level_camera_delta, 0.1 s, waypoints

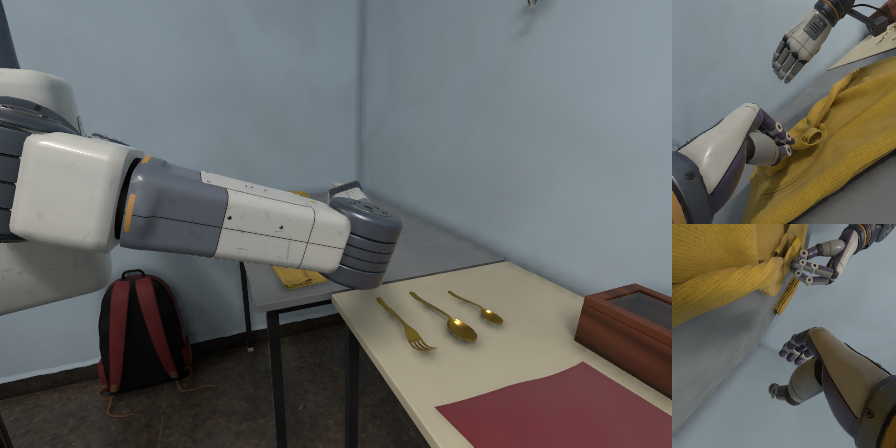R 56 240 931, 59 20 78, -80 9 59, 47, tips 15 16 124, 21 77 126, 4 78 126, -13 79 122, -28 80 109. L -144 323 982, 57 82 6, -82 57 -9, 0, tips 14 -39 125, 23 -51 126, 4 -51 126, -13 -47 122, -27 -49 109. Camera 1142, 0 31 95, 100 0 0

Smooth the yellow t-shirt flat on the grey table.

R495524493476507543499t500500500i500500500r500500500l500500500 L500500500500498500500t504467484i496519491m501508496r500500500l500500500
